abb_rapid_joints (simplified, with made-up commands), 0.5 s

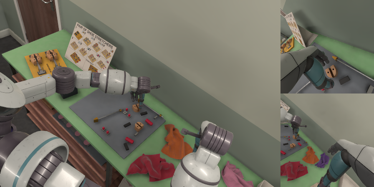R joints 30 67 47 108 75 -111 1, 465 -673 458, 0 0 -100, 100 0 0, 119, tips 21 -14 152, 30 130 154, 6 130 155. L joints 100 -11 -87 48 -126 95 -69, 817 -243 85, -14 -16 -98, -61 -76 22, 65, tips 21 -15 153, 34 -100 155, 9 -100 155. Torso joints 483. Base. Camera -151 -590 1303, 64 22 -74, 46 -88 13
T_ROB_R: MoveAbsJ [30.4,67.1,47.3,107.8,74.9,-110.6,0.5], v10, fine, tool0;
T_ROB_R: g_MoveTo 119.0;
T_ROB_R: Set_thumb [21.3,-13.6,151.9];
T_ROB_R: Set_index [30.0,129.6,153.6];
T_ROB_R: Set_middle [5.7,130.3,154.5];
T_ROB_L: MoveAbsJ [99.7,-11.4,-87.0,48.2,-125.7,94.9,-69.4], v10, fine, tool0;
T_ROB_L: g_MoveTo 64.8;
T_ROB_L: Set_thumb [21.5,-15.2,153.5];
T_ROB_L: Set_index [33.8,-100.3,154.8];
T_ROB_L: Set_middle [8.7,-100.4,154.8];
Set_torso [483.3];
Set_base [0.0,0.0,0.0];

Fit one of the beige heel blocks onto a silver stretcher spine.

T_ROB_L: MoveAbsJ [99.3,-11.5,-87.3,47.9,-126.1,94.4,-68.8], v20, fine, tool0;
T_ROB_L: g_MoveTo 64.4;
T_ROB_L: Set_thumb [21.4,-15.7,153.5];
Set_base [0.1,0.1,0.0];
